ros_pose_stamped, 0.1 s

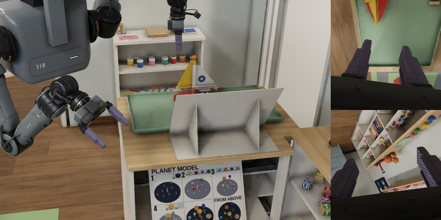R 506 -48 1045, 77 32 -54, -16 93 32, 94. L 100 584 1066, 3 4 -100, 75 -66 0, 46. Base. Camera 1474 -658 1746, -67 57 -48, 65 76 0
right_pose: {position: {x: 0.5063, y: -0.0475, z: 1.0450}, orientation: {x: 0.000, y: 0.879, z: 0.183, w: 0.441}}
right_gripper: {position: 0.0940}
left_pose: {position: {x: 0.1003, y: 0.5838, z: 1.0664}, orientation: {x: -0.910, y: -0.413, z: -0.023, w: 0.012}}
left_gripper: {position: 0.0460}
base: {forward: 0.0000, left: 0.0000, turn_left: 0.000}

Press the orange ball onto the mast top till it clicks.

finished: true
